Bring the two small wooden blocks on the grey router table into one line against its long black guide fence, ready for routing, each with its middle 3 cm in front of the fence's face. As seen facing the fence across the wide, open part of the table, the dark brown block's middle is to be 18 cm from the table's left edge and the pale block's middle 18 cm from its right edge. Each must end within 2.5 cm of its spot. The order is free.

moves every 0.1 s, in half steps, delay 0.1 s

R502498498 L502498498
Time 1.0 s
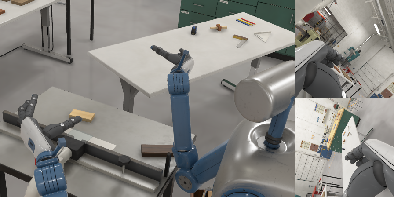C532 R534690658447490584578532554136t521485675i530648677m506649678r482650673l460647646e569795576 L436694533530495595593522471136t521515675i530352677m506351678r482350673l460353646e489778395

hold
R498498498500498498500
R494500499500496496500
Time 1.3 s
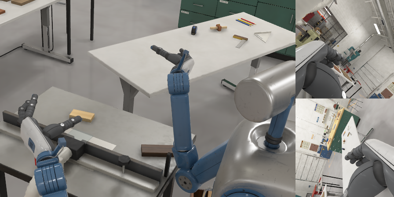C532 R534690658446491584578532554136t521485675i530648677m506649678r482650673l460647646e570795576 L436694533530496595593522471136t521515675i530352677m506351678r482350673l460353646e489778395

R488502501501494492500
R484506502499492488500
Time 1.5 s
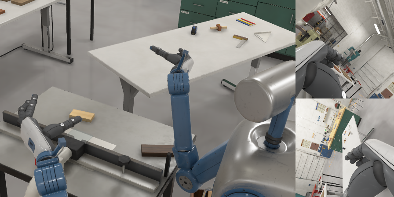C532 R533691658445492583578530555136t521485675i530648677m506649678r482650673l460647646e570795577 L436694533530496595593522471136t521515675i530352677m506351678r482350673l460353646e489778395

R478508504500488484500
R473512506500486482500
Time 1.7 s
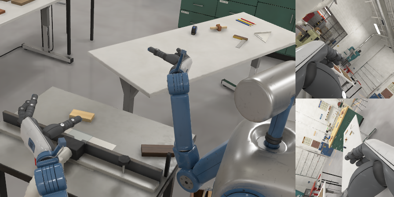C532 R531692658442495581578526557136t521485675i530648677m506649678r482650673l460647646e571795577 L436694533530496595593522471136t521515675i530352677m506351678r482350673l460353646e489778395

R469514505500484478500
R466516503500482476500e528500521
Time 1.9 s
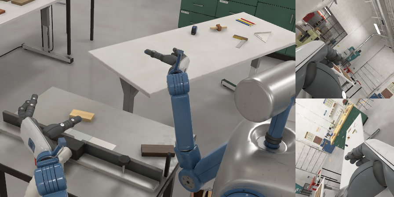C532 R528693659438498579576522561136t521484675i530648677m506649678r482650673l460647646e573795578 L436694533530496595593522471136t521515675i530352677m506351678r482350673l460353646e489778395

R462520500499478472500
R458526500499476468500
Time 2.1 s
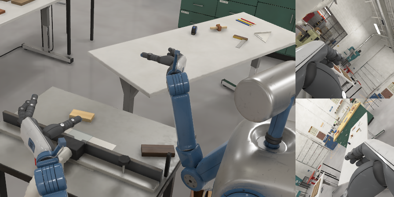C532 R523696659432505573573513567136t521484675i530648677m506649678r482650673l460647646e576796581 L436694533530496595593522471136t521515675i530352677m506351678r482350673l460353646e489778395

R456530500501474466500
R454534496501472464500
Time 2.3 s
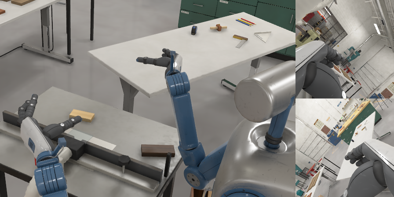C532 R519699659428512568569507572136t521484675i530648677m506649678r482650673l460647646e579795583 L436694533530496595593522471136t521515675i530352677m506351678r482350673l460353646e489778395

R454538494504470462500
R455542490504466460500
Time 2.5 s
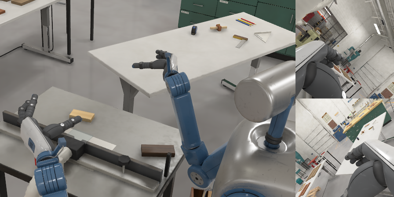C532 R512705658423524559560495580136t521484675i530649677m506649678r482650673l460647646e584795586 L436694533530496595593522471136t521515675i530352677m506351678r482350673l460353646e489778395

R455546486504464458500e546494528
R460550482504464456500e544494526
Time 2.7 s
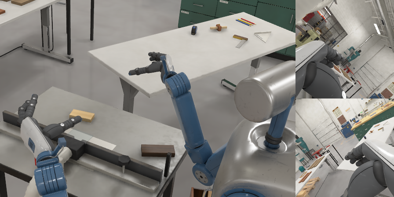C532 R507710657421535550548486587136t521484675i530649677m506649678r482650673l460647646e589795589 L436694533530496595593522471136t521515675i530352677m506351678r482350673l460353646e489778395

R462558478506462456500e548492527
R468566479504460456500e554492525
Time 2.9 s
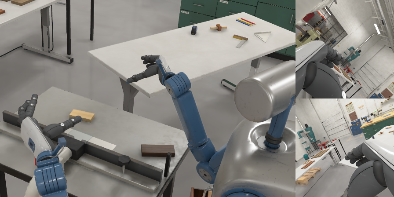C532 R502717655421547540533477591136t521484675i530649677m506649678r482650673l460647646e594794592 L436694534530496595593522471136t521515675i530352677m506351678r482350673l460353646e489778395

R476574480502460458500e556492523
R484580480500460462500e558492520
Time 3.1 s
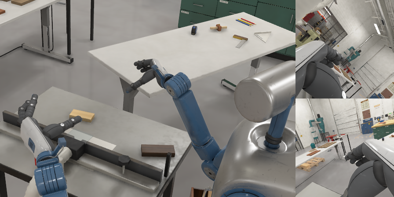C532 R499723653424556532520472594136t521484675i530649677m506649678r482650673l460647646e599794595 L436695533530496595593522471136t521515675i530352677m506351678r482350673l460353646e489778395

R492584479497460464500e561494518
R500582476497458466500e561490518
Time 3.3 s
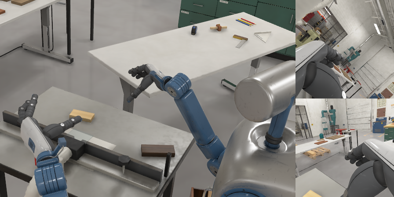C532 R497732650429567522502471596136t521484675i530649677m506649678r482650673l460647646e606793597 L436694534530496595593522471136t521515675i530352677m506351678r482350673l460353646e489778395

R507580473497456468500e561488516
R513576471497456470500
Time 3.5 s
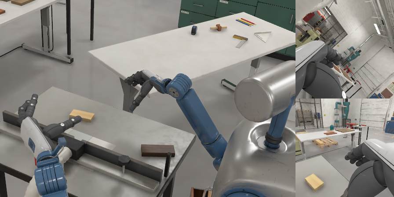C532 R497744646438578508479473594136t521484675i530649677m506649678r482650673l460647646e613792599 L436694534530496595593522471136t521515675i530352677m506351678r482350673l460353646e489778395

R517570467497456472500
R521564466496458476500
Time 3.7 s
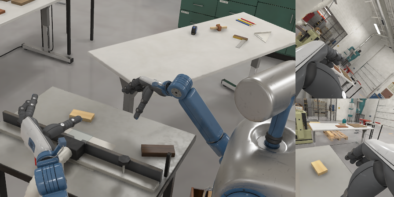C532 R499753643446584498461477589136t521484675i530649677m506649678r482650673l460647646e619791601 L436694534530496595593522471136t521515675i530352677m506351678r482350673l460353646e489778395

R527558464496458480500
R531552465496456482500
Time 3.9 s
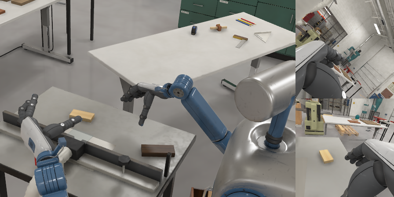C532 R502760639455589489445482582136t521484675i530649677m506649678r482650673l460647646e626788603 L436694534530496595593522471136t521515675i530352677m506351678r482350673l460353646e489778395

R534544463496456484500
R536536463493458487500e546474518
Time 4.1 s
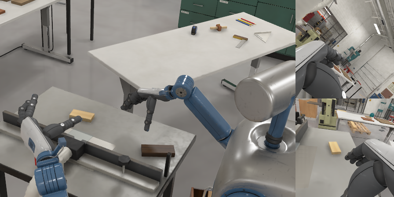C532 R506766635463591481432487572136t521484675i530649677m506649678r482650673l460647646e632786604 L436694534530496595593522471136t521515675i530352677m506351678r482350673l460353646e489778395

R538530463493460489500e546472518
R537522465493462493500e544470518
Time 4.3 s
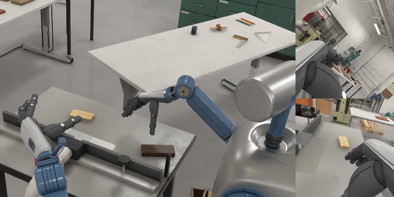C532 R509769632469592476423491563136t521484675i530649677m506649678r482650673l460647646e637784606 L436694534530496595593522471136t521515675i530352677m506351678r482350673l460353646e489778395

R537514467492464495500e540470518
R537510469492466497500e537470518
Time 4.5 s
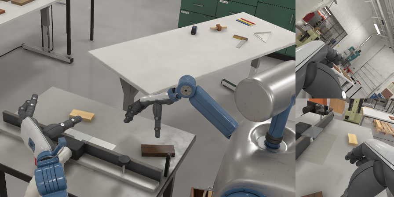C532 R514772627477592469413495549136t521484675i530649677m506649678r482650673l460647646e643781608 L436694534530496595593522471136t521515675i530352677m506351678r482350673l460353646e489778395

R535504471492468499500e533470517
R533500473492470501500e529470517
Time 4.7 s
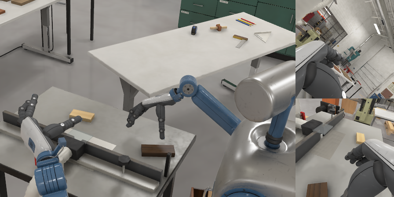C532 R518773624482592464407497538136t521484675i530649677m506649678r482650673l460647646e647778610 L436694534530496595593522471136t521515675i530352677m506351678r482350673l460353646e489778395

R533494475492472503500e527470515
R530492479492474503500e525472514
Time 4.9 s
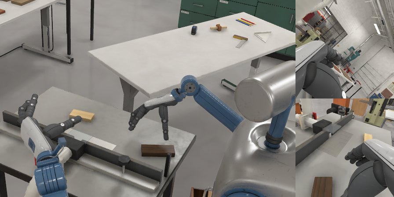C532 R521774622485591461405497530136t521484675i530649677m506649678r482650673l460647646e651775611 L436694534530496595593522471136t521515675i530352677m506351678r482350673l460353646e489778395

R526490480492476503500e521472516
R524488480491478505500e517474514
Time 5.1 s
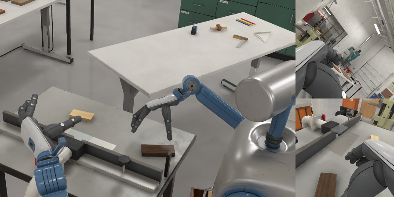C532 R524773619488590457402497520136t521484675i530649677m506649678r482650673l460647646e654772612 L436694534530496595593522471136t521515675i530352677m506351678r482350673l460353646e489778395

R522486484491482505500e517476514
R519486486493484505500e515478511
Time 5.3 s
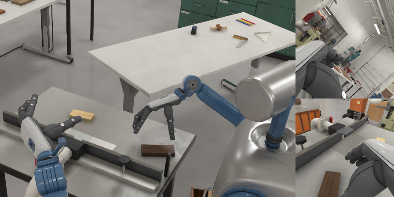C532 R526772617490588454401495512136t521484675i530649677m506649678r482650673l460647646e656769613 L436694534530496595593522471136t521515675i530352677m506351678r482350673l460353646e489778394

R517486488493486505500e511482511
R515488489496488504500e509482511
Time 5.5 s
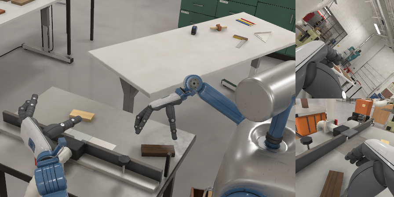C532 R529770616491587451400493505136t521484675i530649677m506649678r482650673l460647646e658767614 L436694534530496595593522471136t521515675i530352677m506351678r482350673l460353646e489778395

R513490491496490504500e505484511
R509488493496492504500e503486508
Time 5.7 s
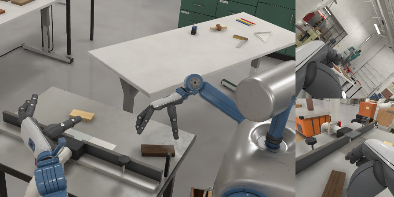C532 R530769615492586449400491501136t521484675i530649677m506649678r482650673l460647646e660765615 L436694534530496595593522471136t521515675i530352677m506351678r482350673l460353646e489778394

R507490493496494502500e501490508
R505494494498496502500e499492508
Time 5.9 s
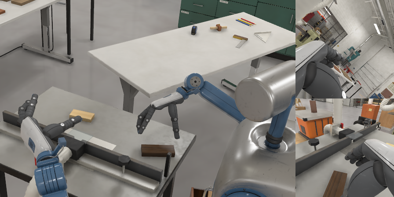C532 R531768614493585447401490498136t521484675i530649677m506649678r482650673l460647646e661764615 L436694534530496595593522471136t521515675i530352677m506351678r482350673l460353646e489778395

R504496496
R502496496
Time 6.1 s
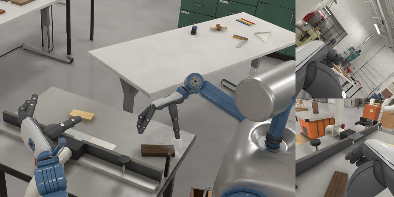C532 R531768614493584447401489497136t521484675i530649677m506649678r482650673l460647646e661763616 L436695534530496595593522471136t521515675i530352677m506351678r482350673l460353646e489778395

hold
hold
hold
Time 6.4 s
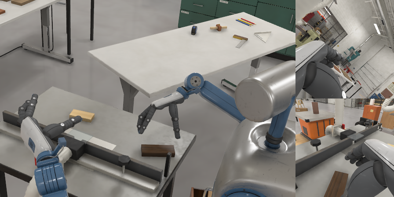C532 R532768614493584447401489497136t521484675i530649677m506649678r482650673l460647646e661763616 L436694534530496595593522471136t521515675i530352677m506351678r482350673l460353646e489778395

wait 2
R503494494
hold
R502496496
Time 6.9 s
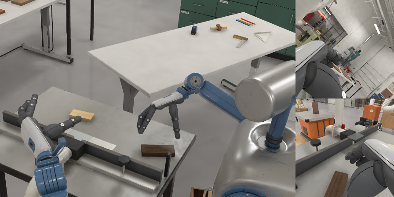C532 R532768613493584447401489497136t521484675i530649677m506649678r482650673l460647646e661763616 L436694534530496595593522471136t521515675i530352677m506351678r482350673l460353646e489778395

hold
hold
Ri500501500
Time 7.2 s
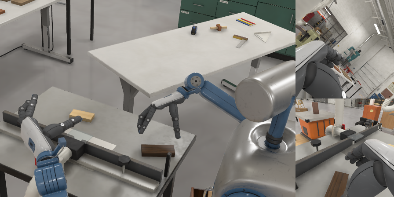C532 R532767613493584447401489497136t521484675i530649677m506649678r482650673l460647646e661763616 L436694534530496595593522471136t521515675i530352677m506351678r482350673l460353646e489778395

Rt500494498i500508497m500503498r500501500
Rt496482492i500521488m500511493r500509495l500504498
Rt502472483i500528481m500523485r500523485l499513491
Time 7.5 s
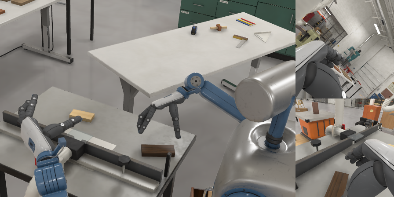C532 R532767613493584447401489497136t521483675i530650676m506650677r482650673l460647646e661763616 L436694534530496595593522471136t521515675i530352677m506351678r482350673l460353646e489778395

Rt500472479i500526475m500532476r500529477l497524481
Rt503483485m500519483r500524478l497524478
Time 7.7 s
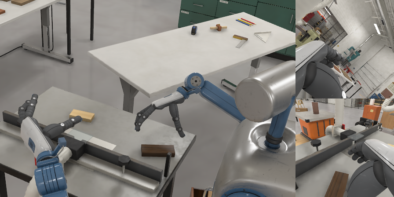C532 R532767613493584447401489497136t521460662i530673662m506668666r482667662l460656640e661763616 L436694534530496595593522471136t521515675i530352677m506351678r482350673l460353646e489778395

Rt499492491i500508490m500507491r500512487
Rt496497496m500504494r500505493
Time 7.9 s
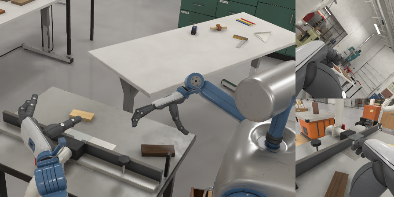C532 R532767613493584447401489497136t521450653i530682650m506681654r482680649l458670628e661763616 L436694534530496595593522471136t521515675i530352677m506351678r482350673l460353646e489778395

Rt499499497l498506493
R502500496t501502500i500497503m500497503r500498503l501497503
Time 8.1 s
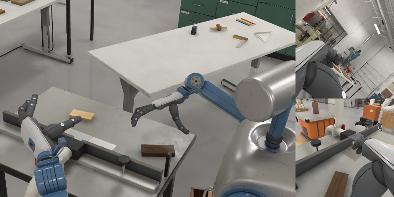C532 R532767613493584447401489497136t519448650i530685647m506684650r482685643l457676621e661763616 L436694534530496595593522471136t521515675i530352677m506351678r482350673l460353646e489778395

R501506494t502506504i500494507m500492509r500494508l503493508
R501514492t501509507i500491509m500489511r500491510l503490511
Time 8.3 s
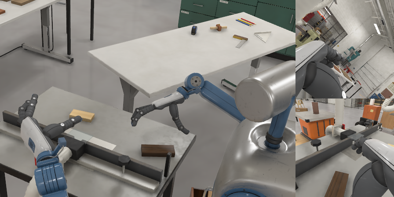C532 R532768613493584447401489497136t521449650i530683649m506682652r482684645l458673624e661763616 L436694534530496595593522471136t521515675i530352677m506351678r482350673l460353646e489778395

R501518490t500510510i500490510m500489510r500489510l501492508
R503520490t500511510i500489510m500489510r500489510l501494506
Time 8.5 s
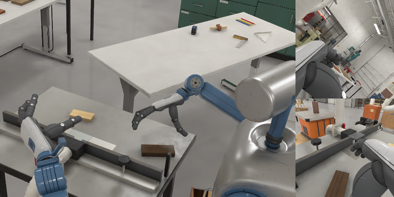C532 R532770613493584447401489497136t521455655i530677656m506674660r482677653l460667631e662764615 L436694534530496595593522471136t521515675i530352677m506351678r482350673l460353646e489778395

R503522490t500510507i500489509m500490509r500489509l500494505
R503522490t500509506i500489509m500495504r500490508l500495504
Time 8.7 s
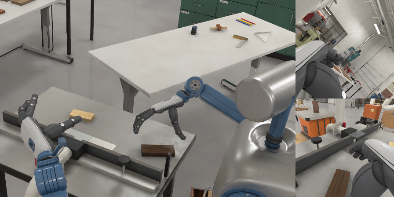C532 R532772612493584447401489497136t521461661i530672661m506669665r482672658l460663634e662765614 L436694534530496595593522471136t521515675i530352677m506351678r482350673l460353646e489778395

R501522488i500494504m500495503r500495504
R501522488t500504502i500496503r500497502
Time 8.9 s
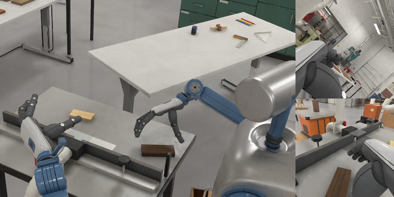C532 R532775611493584447401489497136t521469666i530663668m506664669r482663664l460659638e663766613 L436694534530496595593522471136t521515675i530352677m506351678r482350673l460353646e489778395

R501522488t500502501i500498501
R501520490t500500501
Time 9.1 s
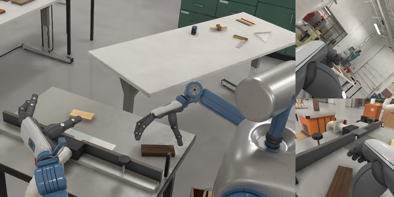C532 R532777610493584447401490497136t521471667i530662669m506661670r482663665l460658638e663767611 L436694534530496595593522471136t521515675i530352677m506351678r482350673l460353646e489778395

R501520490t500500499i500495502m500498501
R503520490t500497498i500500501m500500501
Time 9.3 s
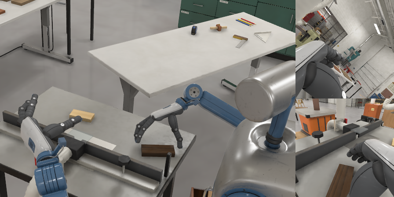C532 R532780609493584447401489497136t521471668i530660670m506661671r482662665l460658638e664768610 L436694534530496595593522471136t521515675i530352677m506351678r482350673l460353646e489778395

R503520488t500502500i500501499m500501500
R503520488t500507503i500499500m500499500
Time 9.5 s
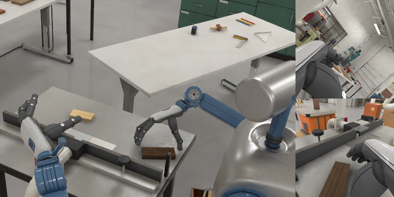C532 R532782609493584447401489497136t521471667i530658671m506660671r482662665l460658638e664769609 L436694534530496595593522471136t521515675i530352677m506351678r482350673l460353646e489778395

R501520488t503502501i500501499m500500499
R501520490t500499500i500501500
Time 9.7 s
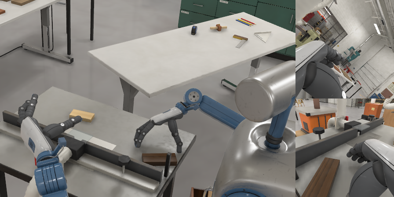C532 R532785607493584447401489497136t521475669i530659670m506660671r482662665l460658638e665770608 L436694534530496595593522471136t521515675i530352677m506351678r482350673l460353646e489778395

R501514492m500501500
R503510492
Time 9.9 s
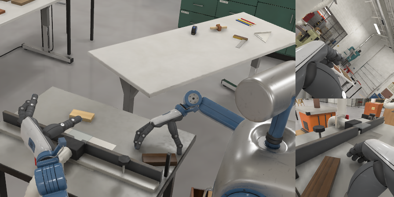C532 R532787607493584447401490497136t525473668i530660670m506660671r482662665l460658638e665771607 L436694534530496595593522471136t521515675i530352677m506351678r482350673l460353646e489778395

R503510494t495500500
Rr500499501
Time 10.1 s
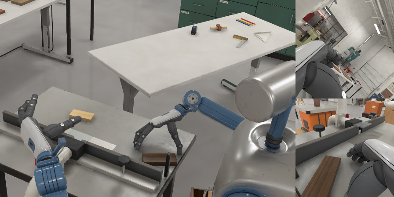C532 R532787606494585447400491496136t525472668i530660670m506661671r483663665l460658638e665770608 L436694533530496595593522471136t521515675i530352677m506351678r482350673l460353646e489778395

R503508494t494501500
Rt493501500r499498501
R503506492t492501500r498498501
R503500488
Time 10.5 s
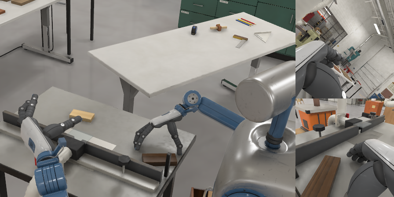C532 R532787607494585447400491497136t525472668i530660670m506661671r483663665l460658638e665770608 L436694534530496595593522471136t521515675i530352677m506351678r482350673l460353646e489778395

R504492478499498506500t492501500r499497501
R506490460499494506500
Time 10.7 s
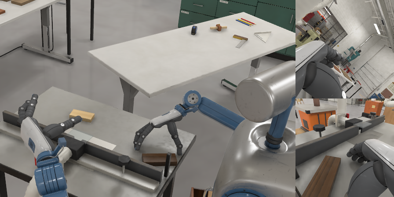C532 R532787606494585447400492497136t522472668i530660670m506661671r482662665l460658638e665770608 L436695534530496595593522471136t521515675i530352677m506351678r482350673l460353646e489778395

R507488446500492504500t497501500r501500500
R505492446t500501500
